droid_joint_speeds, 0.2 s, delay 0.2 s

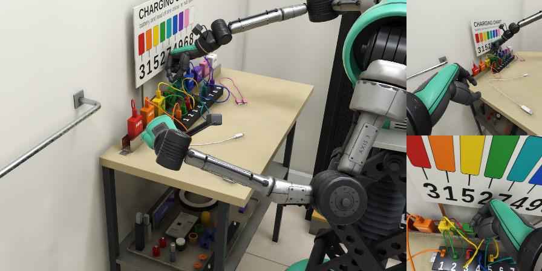R joints 78 35 -91 73 52 -34 80, 674 -108 121, 15 47 -87, 97 -23 4, 0, tips 8 46 119, 18 44 119, 7 44 71, -10 41 62, -21 39 56. L joints 7 29 22 96 90 -82 -36, 456 304 162, 7 -62 -78, -79 45 -42, 8, tips 15 -31 125, 15 -64 125, 6 -44 74, -10 -40 66, -21 -39 60. Torso joints 309. Base. Camera 22 1179 744, 33 -80 -50, -92 -40 4

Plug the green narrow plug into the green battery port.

[0.19, 0.22, -0.14, 0.36, -0.08, -0.06, -0.39, 0.87, 0.012, -0.003, -0.001, 0.000, 0.000, 0.000, 0.000, 0.000, 0.000, 0.000, -0.001, 0.005, 0.000, 0.000, 0.000, -0.01, 0.00, 0.01, 0.01, 0.00, 0.00, 0.00, 0.92, 0.000, 0.000, 0.000, 0.000, 0.000, 0.000, 0.000, 0.000, 0.000, 0.000, 0.000, 0.000, 0.000, 0.000, 0.000, 0.001, 0.000, 0.000, 0.00]
